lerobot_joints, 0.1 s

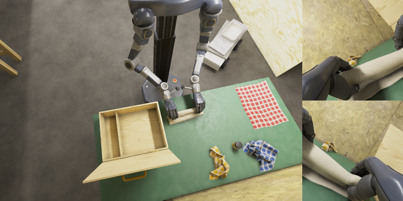R joints 69 20 -113 78 -79 -32 114, 544 -89 880, 66 14 -74, 75 -1 66, 17, tips 15 32 124, 21 62 125, 4 65 125, -12 71 121, -28 61 110. L joints 80 9 -112 79 -84 -23 104, 545 73 886, 64 -14 -75, -76 0 -65, 17, tips 15 -33 124, 21 -66 126, 3 -64 126, -13 -56 122, -28 -58 109. Torso joints 694. Base. Camera 859 -351 2060, -38 9 -92, 24 97 0
{"right_j1.pos": 68.7, "right_j2.pos": 20.2, "right_j3.pos": -113.0, "right_j4.pos": 78.5, "right_j5.pos": -78.9, "right_j6.pos": -32.5, "right_j7.pos": 113.7, "right_grip.pos": 17, "right_thumb_x.pos": 14.7, "right_thumb_y.pos": 31.9, "right_thumb_z.pos": 124.3, "right_index_x.pos": 21.3, "right_index_y.pos": 62.4, "right_index_z.pos": 125.1, "right_middle_x.pos": 4.1, "right_middle_y.pos": 64.8, "right_middle_z.pos": 124.8, "right_ring_x.pos": -12.4, "right_ring_y.pos": 71.3, "right_ring_z.pos": 121.2, "right_little_x.pos": -27.6, "right_little_y.pos": 61.3, "right_little_z.pos": 109.7, "left_j1.pos": 80.5, "left_j2.pos": 8.8, "left_j3.pos": -112.0, "left_j4.pos": 79.3, "left_j5.pos": -83.6, "left_j6.pos": -22.6, "left_j7.pos": 103.7, "left_grip.pos": 18, "left_thumb_x.pos": 15.3, "left_thumb_y.pos": -32.7, "left_thumb_z.pos": 124.0, "left_index_x.pos": 21.4, "left_index_y.pos": -65.7, "left_index_z.pos": 125.9, "left_middle_x.pos": 3.4, "left_middle_y.pos": -64.0, "left_middle_z.pos": 125.9, "left_ring_x.pos": -12.5, "left_ring_y.pos": -56.4, "left_ring_z.pos": 121.9, "left_little_x.pos": -27.5, "left_little_y.pos": -57.9, "left_little_z.pos": 109.3, "t1.pos": 694.1, "forward.pos": 0.0, "left.pos": 0.0, "turn_left.pos": 0.0}

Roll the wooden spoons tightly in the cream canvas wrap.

{"right_j1.pos": 66.2, "right_j2.pos": 19.7, "right_j3.pos": -109.0, "right_j4.pos": 77.6, "right_j5.pos": -77.8, "right_j6.pos": -30.8, "right_j7.pos": 112.1, "right_grip.pos": 16, "right_thumb_x.pos": 15.4, "right_thumb_y.pos": 33.4, "right_thumb_z.pos": 124.0, "right_index_x.pos": 21.3, "right_index_y.pos": 61.8, "right_index_z.pos": 125.0, "right_middle_x.pos": 4.1, "right_middle_y.pos": 64.9, "right_middle_z.pos": 124.8, "right_ring_x.pos": -12.4, "right_ring_y.pos": 71.4, "right_ring_z.pos": 121.2, "right_little_x.pos": -27.6, "right_little_y.pos": 61.2, "right_little_z.pos": 109.7, "left_j1.pos": 79.3, "left_j2.pos": 4.2, "left_j3.pos": -104.9, "left_j4.pos": 77.6, "left_j5.pos": -85.5, "left_j6.pos": -17.1, "left_j7.pos": 99.9, "left_grip.pos": 2, "left_thumb_x.pos": 15.2, "left_thumb_y.pos": -33.6, "left_thumb_z.pos": 123.8, "left_index_x.pos": 21.3, "left_index_y.pos": -60.8, "left_index_z.pos": 124.4, "left_middle_x.pos": 3.7, "left_middle_y.pos": -60.9, "left_middle_z.pos": 125.3, "left_ring_x.pos": -12.5, "left_ring_y.pos": -56.2, "left_ring_z.pos": 121.9, "left_little_x.pos": -27.1, "left_little_y.pos": -58.5, "left_little_z.pos": 109.3, "t1.pos": 693.8, "forward.pos": -0.2, "left.pos": 0.0, "turn_left.pos": 0.0}
